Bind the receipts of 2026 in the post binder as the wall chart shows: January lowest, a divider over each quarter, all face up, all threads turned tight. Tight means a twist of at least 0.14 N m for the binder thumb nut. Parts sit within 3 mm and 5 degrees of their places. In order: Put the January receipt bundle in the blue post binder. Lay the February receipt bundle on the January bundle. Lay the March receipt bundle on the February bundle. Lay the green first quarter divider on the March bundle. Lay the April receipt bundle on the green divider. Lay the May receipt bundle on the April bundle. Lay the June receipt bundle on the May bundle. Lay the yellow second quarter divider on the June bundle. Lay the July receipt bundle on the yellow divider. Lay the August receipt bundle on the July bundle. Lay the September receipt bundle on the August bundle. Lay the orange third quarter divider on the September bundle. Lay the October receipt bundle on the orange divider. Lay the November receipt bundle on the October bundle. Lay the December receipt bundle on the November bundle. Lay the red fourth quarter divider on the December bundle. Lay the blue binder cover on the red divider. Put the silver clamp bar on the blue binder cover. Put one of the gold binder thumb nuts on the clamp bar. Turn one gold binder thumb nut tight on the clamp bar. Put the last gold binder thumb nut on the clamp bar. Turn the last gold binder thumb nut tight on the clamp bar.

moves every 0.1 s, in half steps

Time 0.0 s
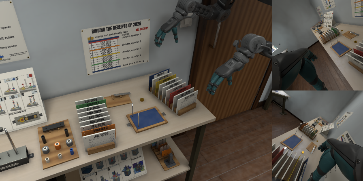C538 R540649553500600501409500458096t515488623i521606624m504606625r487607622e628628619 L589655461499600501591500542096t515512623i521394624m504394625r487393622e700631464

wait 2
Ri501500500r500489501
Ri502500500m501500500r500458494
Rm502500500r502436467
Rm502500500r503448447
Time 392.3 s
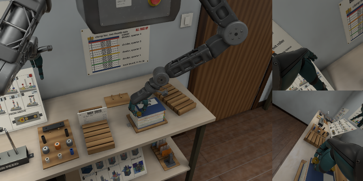C538 R501701466501600504402501478019t512529624i524565626m506561624r490542557e596601484 L381655489501600501540500408096t515512623i521394624m504394625r487393622e404586379

R503502497500402500500t503495500m500508501r500499505e460532625
R500502497500396500500t502498500i500502499r500499506
R499500499500390500500t502500500m500503501r500499506e423534615
R499500501499384499500r500500504
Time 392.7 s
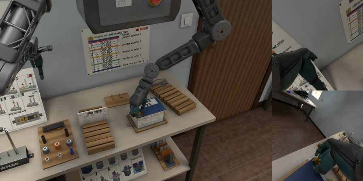C538 R500701466498600504445503416030t514524624i524569625m506569625r490540563e586608508 L382655489501600501540500408096t515512623i521394624m504394625r487393622e404586379

R500500500499382499500m500499500r500500503
R497502500499382499500
R497502500499382499500
R496502502500382500500
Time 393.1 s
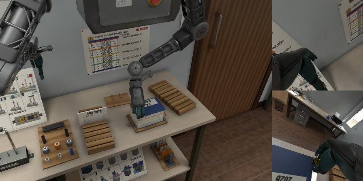C538 R500701465496600501523502403029t516525624i524569625m506569625r490540566e565613521 L382655489501600500540500408096t515512623i521394624m504394625r487393622e404586379

R496502502500382500500
R497502500500382500500t499502500i500498500m500497500
R497502500500382500500t499504500i500496500m500495500
R497504500501386499500
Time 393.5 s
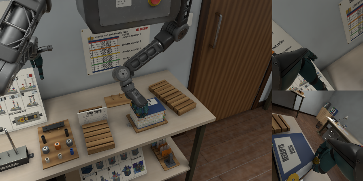C538 R500701465496600498586502449025t516527624i524567625m506566625r490540566e542616524 L381655489501600500540500408096t515512623i521394624m504394625r487393622e404586379

R497502500501416499500t499504500i500496500m500495500
R497500497t499499500i500496500
R500500500501522499500t500501500i499500500m500499500
R497500500500576500500t500506499i499499500m500499499r500500499
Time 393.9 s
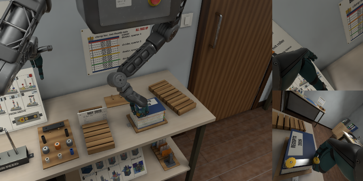C538 R500701465498600498597502477021t515527624i524564625m506562625r490540566e534616522 L381655489501600500540500408096t515512623i521394624m504394625r487393622e404586379

R497500500500608500500t501507498i499498499m500499498r500500497
R499500501499618499500t501505499i500498499m500499499
R500498500499618499500i500497499r500500497
R501498501500618500500t503506499m500498500r500500497
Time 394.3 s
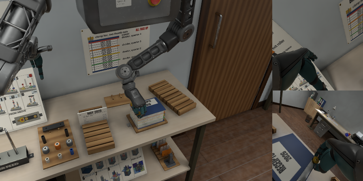C538 R499701465497600499553501415019t512530624i524565625m506562624r490540563e554615523 L381655489501600501540500408096t515512623i521394624m504394625r487393622e404586379

R503500503500618500500t505507498i499497499
R507500504500618500500t508507498i499496499m500498499r500500497
R511500503501618499500t510505499r500501497
R508500497500618500500i500494499m500498500e607468423
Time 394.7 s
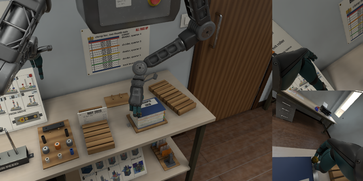C538 R499701466498600503474502403015t512532623i523565625m506559623r490541559e577611516 L381655489501600501540500408096t515512623i521394624m504394625r487393622e404586379

R508498494500614500500r500501498e595466403
R507498493499608501500t506506499m500499500r500501498e579466382
R505500491499602501500t506507499e561466373
R504498490500602500500r500501499e542466358
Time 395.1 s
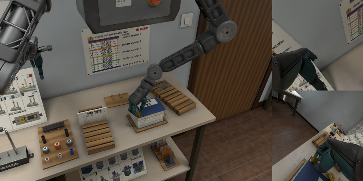C538 R500702467500600503414502449015t513531624i524563625m506558624r490542557e593604495 L381655489501600501540500408096t515512623i521394624m504394625r487393622e404586379

R503498489500590500500r500501499e524466357
R502498486499554501500t507508498e509476401
R501498487499520501500e502488455
R498498490500504500500t508509498e498496484
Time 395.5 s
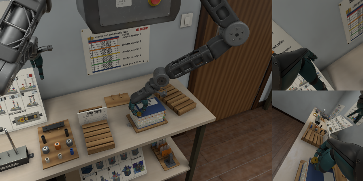C538 R501701467501600503401502488015t512531624i524563625m506558623r490543556e596600477 L382655489501600501540500408096t515512623i521394624m504394625r487393622e404586379

Ri499495498
Rt508508498
hold
hold
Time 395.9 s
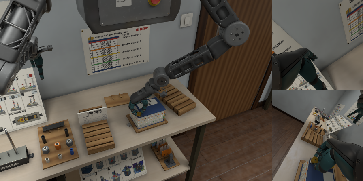C538 R501701467501600504401502488015t513531624i523564625m506558623r490543556e596600476 L382655490501600501540500408096t515512623i521394624m504394625r487393622e404586379

R504498487500496500500t507507498i499495499
R507498487500488500500t503503499i500498499
R505500489499458501500t500499500i500500499e500516578
R504500490499426499500t499497500i500502499m500503500e486528622
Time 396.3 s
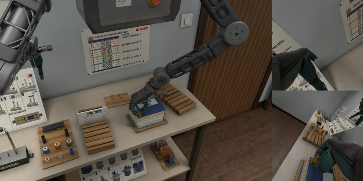C538 R501701467501600504402502483016t513531624i523565625m506558624r490543556e597601482 L381655489501600501540500408096t515512623i521394624m504394625r487393622e404586379

R506502494499404499500t500495500i500503500m500505500e469530631
R505502491499398499500i500503500e449530626
R506502494499394499500e432530620
R503502500500388500500i500499500e415530607
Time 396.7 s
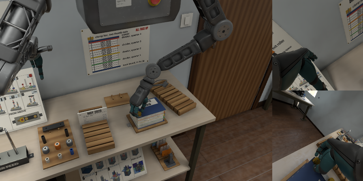C538 R501701465499600504440502420026t513526624i524569625m506565624r490543556e587607507 L381655489501600500540500408096t515512623i521394624m504394625r487393622e404586379

R500500503499384501500
R499500501499384499500
R499500501499384499500
R496500502500384500500
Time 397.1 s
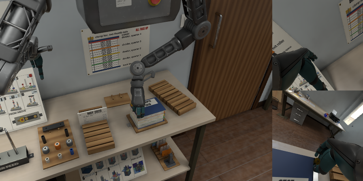C538 R501701465496600501516502401025t513526624i524567625m506564624r490543556e567612522 L381655489501600500540500408096t515512623i521394624m504394625r487393622e404586379

R496502502500384500500m500498499
R493502502501386499500m500499500
R492502500501386499500t501498501i500497501m501503502r500497510
R493502499500384500500
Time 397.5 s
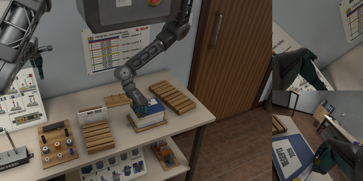C538 R501701466497600499576502435024t515526624i524567625m506563624r490543556e544615525 L382655489501600500540500408096t515512623i521394624m504394625r487393622e404586379

R494502497500402500500i500496500
R494502494500442500500t499502500i500499500m500499500
R494500494500500500500t500508499i500498499m500496499r500501500
R497500497500560500500t500505500i500498500m500496500r500500501
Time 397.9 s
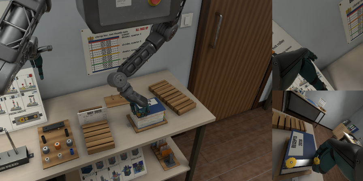C538 R500701465498600497599501485024t515525624i524564625m507566625r490540566e533616523 L381655489501600500540500408096t515512623i521394624m504394625r487393622e404586379

R497500500501600499500t500502500m500497500
R500500500501616499500t501502500m499500500r500499500
R497498500500618500500t502508498i499497499m499498499r500500497
R499498501500618500500t502510497i499496498m500497498
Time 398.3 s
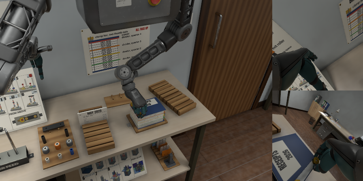C538 R499701465497600499560501420020t512528624i524563625m506562625r490540565e552615524 L381655489501600501540500408096t515512623i521394624m504394625r487393622e404586379

R502500504500618500500t505512497i499494498m500496498r500500497
R506500503500620500500t506510498m500497499r500500497
R509500503500620500500t509507499
R508500500500618500500t506506499i499492498r500500497
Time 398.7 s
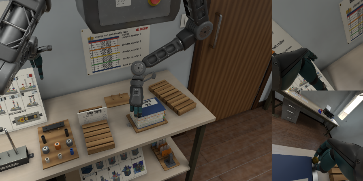C538 R499701466497600502482502402014t509532623i524563625m506559624r490540561e575611518 L381655489501600501540500408096t515512623i521394624m504394625r487393622e404585379

R507498498500614500500r500501497
R507498496500608500500
R506498494500602500500
R506498494500600500500i499493498r500501498e555468364
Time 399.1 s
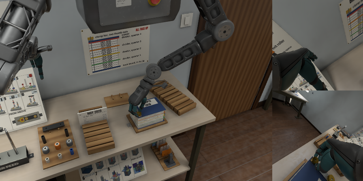C538 R500702467500600503419502441014t509532623i524563625m506559624r490541558e592605499 L381655489501600501540500408096t515512623i521394624m504394625r487393622e404586379

R504498493500600500500i499494498e536464349
R507498493499572501500t503503500i499497500r500500499e520470384
R510498490500530500500t500499500i500501500m500501500r500499501e510480446
R506498494501478501500t500498500i500503500m500503500e501504537
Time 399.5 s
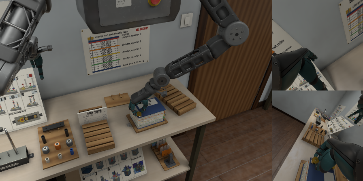C538 R501702466501600502401501486015t509532623i524564626m506559624r490541557e597600479 L381655489501600501540500408096t515512623i521394624m504394625r487393622e404586379

R504500493501436501500t500495500i500504499m500504500e490522604
R506502497501410499500e473530629
R503500497500402500500e456530627
R503500497500398500500t500499500m500500499
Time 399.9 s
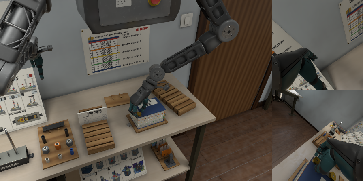C538 R501701466500600504417502444024t509527623i524568625m506565624r490541558e592605500 L381655489501600501540500408096t515512623i521394624m504394625r487393622e404586379

R501502501500394500500e422528611
R500502503499388499500
R500500500499384499500
R499500501499384499500
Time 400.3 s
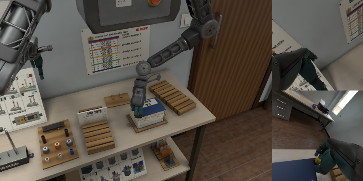C538 R501701466497600503487502401025t509527623i524568625m506565624r490541558e575610520 L381655489501600500540500408096t515512623i521394624m504394625r487393622e404586379

R496500502499384499500m501498500
R494502503500384500500
R494502500500384500500m500499500
R494502500500384500500t506504501i500496500m500501502r500500508
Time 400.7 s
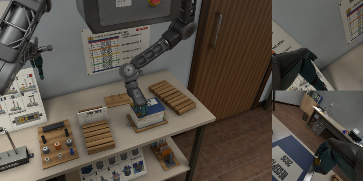C538 R501701466496600499563502422025t510526623i524568625m506564624r490541558e551614526 L382655489501600500540500408096t515512623i521394624m504394625r487393622e404586379

R493502499500384500500t505499501m500503501
R494502497501390499500i500496500m500503501
R497504494501426499500t500499500m500501500r500500502
R496500496503474500500t500506499m500497500
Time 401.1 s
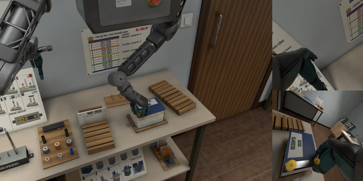C538 R500701465498600497598501482025t515525624i524564625m506567625r490541566e532615524 L381655489500600500540500408096t515512623i521394624m504394625r487393622e404586379

R497500497500538500500t501510498i499498499m500495499r500500497
R497498497500586500500t501511498i499497499m500495499
R500498500500612500500i499496499m500496499r500500497
R500498500500618500500r500500497
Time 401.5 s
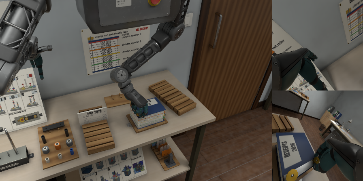C538 R500701465497600499580502441019t514530624i524564625m506563624r490541563e543615525 L381655489501600501540500408096t515512623i521394624m504394625r487393622e404586379

R500498500500620500500t502509498i499495499m500497499
R500498500500620500500t505510498m500497499r500500497
R503500503500620500500t508510498m500496499r500501497
R506500503500620500500t511509499i499494499
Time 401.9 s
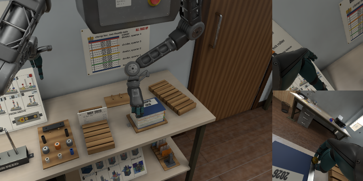C538 R499701465497600501511502401014t509533623i523563625m506560624r490541559e566613522 L381655489501600501540500408096t515512623i521394624m504394625r487393622e404586379

R509500503500620500500r500501497
R508500500499618499500t510507499i499492498
R508500497499610499500r500501498e595470400
R508500494500604500500t508504499i500495498m500501500e581470378
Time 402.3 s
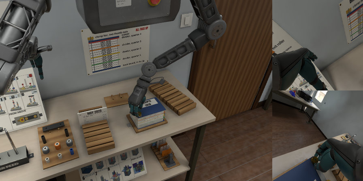C538 R499701467499600503436502423014t512532624i523564626m506559624r490542556e587607508 L381655489501600501540500408096t515512623i521394624m504394625r487393622e404586379

R508500491500602500500r500501500e563468370
R505498491499602501500r500500501e543464356
R503498491499588501500t508509498i499493498m500498500e525466358
R504498490500552500500e511476405
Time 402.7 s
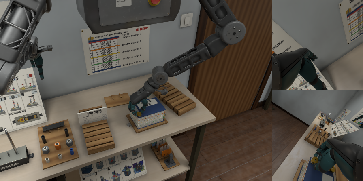C538 R500702467501600503404502474016t513530624i524564625m506560624r490543557e596601482 L382655490501600501540500408096t515512623i521394624m504394625r487393622e404586379

Rr500501499
hold
hold
R505498489499498501500t506508498
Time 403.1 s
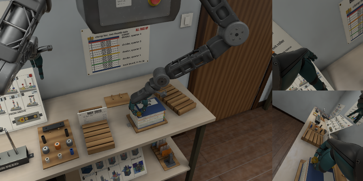C538 R501702467502600504401502488015t513531624i524564625m506559624r490543556e596600478 L381655489501600501540500408096t515512623i521394624m504394625r487393622e404586379

R508498488499490501500t503503500i499497500m500499500
R507498490500458500500t500499500i500501500m500501500e498514575
R504500493500426500500t500497500i500502500m500503500e483526619
R504502496499406499500t500495500i500504499m500505500e468528629
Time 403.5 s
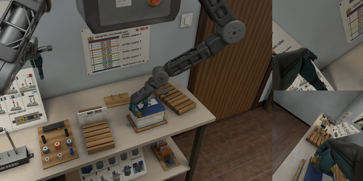C538 R501701466500600504407502462019t513529624i524566626m506561625r490543556e595602490 L381655489501600501540500408096t515512623i521394624m504394625r487393622e404586379

R506500494499402499500t501494500i500505500m500507500r500498504
R504500496499398499500t501496500m500508500r500497506e432528620
R503502503500392500500i500501500m500506500r500497507
R497500503499386501500t501500500i500499500m500502500r500499505
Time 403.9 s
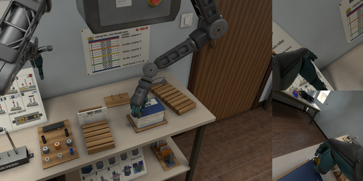C538 R501701466498600504455502411031t514524624i524570626m506570625r490540562e583608514 L382655489501600501540500408096t515512623i521394624m504394625r487393622e404586379

R496500502499384501500m500499500r500500504
R496500502499384499500i500499500
R496500502499384499500r500500502
R493502502500384500500
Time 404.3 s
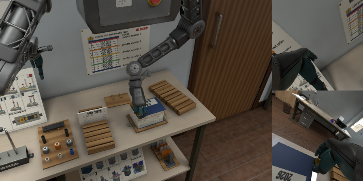C538 R501701465496600500533502406029t516525624i524569625m506569625r490540565e561613526 L382655489501600500540500408096t515512623i521394624m504394625r487393622e404586379

R493502502500384500500
R494504500500384500500t499504500i500495500m500496500
R493504499500384500500
R491504497501400501500t498498500i500495500e419508469
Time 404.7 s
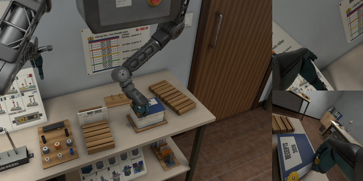C538 R501701466497600497591502459023t518528624i524566626m506566625r490540566e538615526 L382655489501600501540500408096t515512623i521394624m504394625r487393622e404586379

R491504492500440500500i500496500m500496501e462512467
R497502489500490500500t497498501i500499500m500501501e504512476
R496500496500546500500t499506499i500498499m500499499r500500499e542506493
R497498500500584500500t500511498i499496499m500498498r500500497
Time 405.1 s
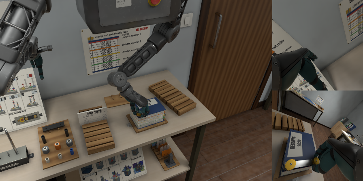C538 R500701465498600497596501472023t515526624i524563625m506565625r490540566e536616522 L381655489501600501540500408096t515512623i521394624m504394625r487393622e404586379

R499500501500602500500t500511497m500496498
R499500501501604499500t502509498i499495499r500500497
R500498500500604500500t503509498i499494498r500500497
R500498500500604500500t506509498m500497499
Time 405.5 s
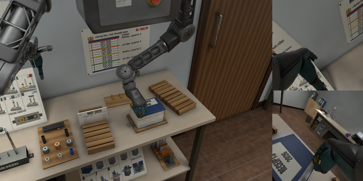C538 R500701465497600499555501416018t509529623i524562625m506562624r490540562e555615522 L381655489501600501540500408096t515512623i521394624m504394625r487393622e404586379

R501500501500604500500t510509499r500500497
R503500503500604500500m500498500r500501497
R507500504501604499500t514507499i498492498
R510500501501604499500r500501497
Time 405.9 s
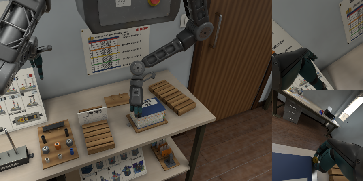C538 R499701466497600502486501401015t511532623i524564626m506560624r490541558e575611517 L381655489501600501540500408096t515512623i521394624m504394625r487393622e404586379

R510500498500604500500
R511500497500590500500
R511500494500552500500t507507499i499490497m500499500r500501499
R510500493500518500500
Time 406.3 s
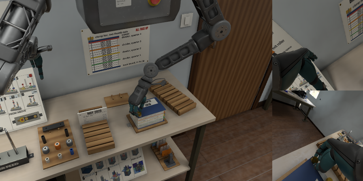C538 R499701467499600503435502424016t513531624i523564626m506560624r490542556e588607505 L381655489501600501540500408096t515512623i521394624m504394625r487393622e404586379

hold
hold
R503500500500500500500i499491497r500501500
hold
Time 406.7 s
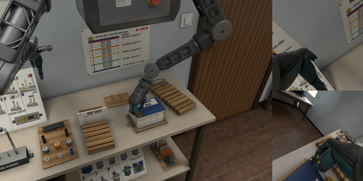C538 R499701467498600504433501426015t513531624i524564626m506559624r490543556e589606505 L381655489501600501540500408096t515512623i521394624m504394625r487393622e404586379

hold
R504500496
R503500500500500500500
hold
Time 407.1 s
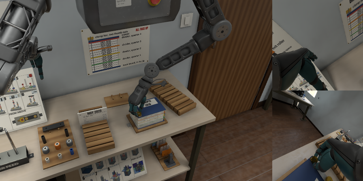C538 R499701467498600504432501426015t515532624i524565626m506559624r490543556e589606505 L381655489501600501540500408096t515512623i521394624m504394625r487393622e404586379

hold
Rt504505498
hold
R504500496t502503499i499495499
R508500491499496499500t500501500i500499500
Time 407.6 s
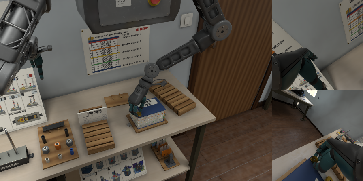C538 R499701467498600504432501426016t515531624i524565626m506559624r490543556e589606505 L381655489501600501540500408096t515512623i521394624m504394625r487393622e404586379

R511500488t500498500i500502500m500502500
R510502490500498497500t501496500i500504499m500504500
R508502491500502497500t502494500i500505499m500508500r500499502
Ri500503499m500509501r500498505
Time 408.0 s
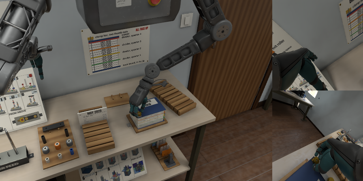C538 R501702466499600503433502426026t516526624i524570625m506565624r490543557e589606505 L381655489501600501540500408096t515512623i521394624m504394625r487393622e404586379

R503502497500500500500t500497500i500501500m500508501r500497507
R497500500i500499500m500503501r500498507
Rr500499505
Rm500498500
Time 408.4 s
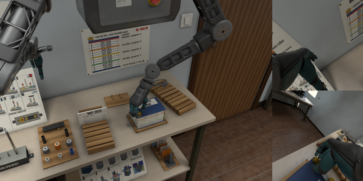C538 R501702466499600503433502426030t516525624i524569625m506570625r490540564e589606505 L382655489501600501540500408096t515512623i521394624m504394625r487393622e404586379

Rm500499500
R500500500t500501500i499499500r500500501
Rt500509498i499496499m500497499r500500499
R501500501t500503500i500496500m500496500r500500501
Rt499502501i500496501
Rt500495501i500497501m500497501r500500501
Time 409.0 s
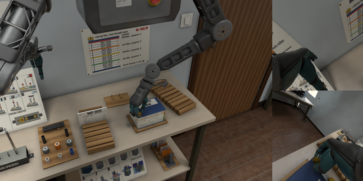C538 R501702466499600503433502426022t515529623i524566625m506566625r490540566e589606505 L382655489501600501540500408096t515512623i521394624m504394625r487393622e404586379

Ri500495500m500496501
Ri500498499m500495500
Rt500508499i500495499m500497499r500500499
Rt502523494i498489497m500492496r500500497
